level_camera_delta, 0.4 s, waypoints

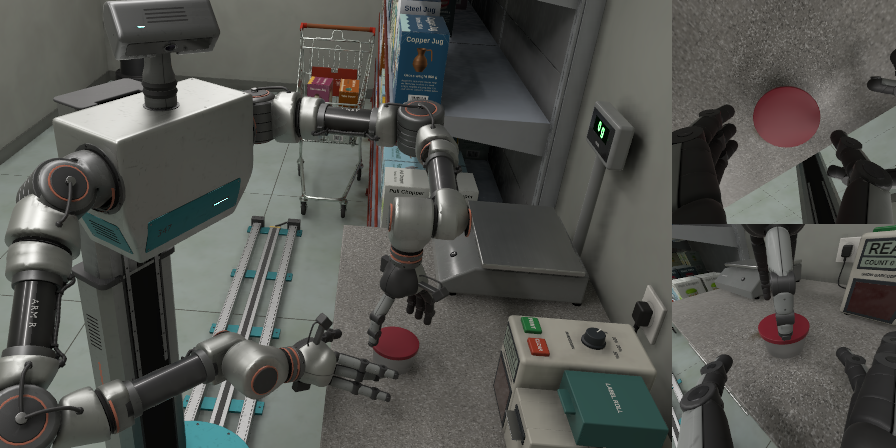R 82 788 926, 77 30 57, 60 -2 -80, 122, tips 0 -71 145, 23 103 129, 0 69 147, -23 103 129. L 160 765 988, 0 100 0, -74 0 -67, 110, tips 0 65 145, 23 -63 147, 0 -63 147, -23 -63 147. Base. Camera 855, 3 49 87, 100 -5 0

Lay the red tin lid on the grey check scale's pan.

R546526534500500500480t500512503i500498501m500483502r500498501 L500529496500500500501t500500500i500499500m500499500r500499500
